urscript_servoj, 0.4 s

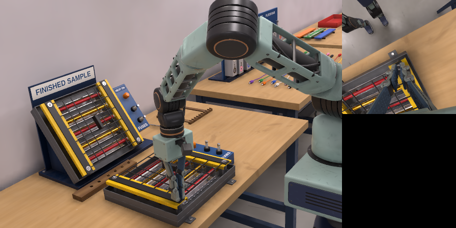R joints -71 54 -61 119 66 51 161, 413 161 88, 0 0 -100, 20 98 0, 8. Torso joints 453. Base. Camera -240 946 714, 60 -72 -36, -79 -61 -8
servoj([-1.2403, 0.9414, -1.0677, 2.0852, 1.1465, 0.8966, 2.8157])
rq_move(240)
set_torso([0.453])
set_base([0.000, 0.000, 0.0000])

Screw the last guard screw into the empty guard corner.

servoj([-1.2449, 0.9458, -1.0658, 2.0915, 1.1636, 0.8933, 2.8578])
rq_move(222)
